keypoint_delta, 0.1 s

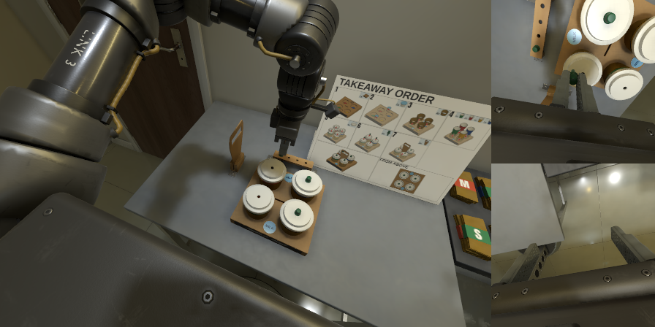R 578 319 -5, 0 100 0, 92 0 -39, 110. L 105 406 363, 0 100 1, -32 1 -95, 12. Base. Head 23 53. Camera 1380, 0 80 61, 100 0 0

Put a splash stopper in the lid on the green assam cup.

R500500500500500500500500500 L472495454500500503497501494 B500500500
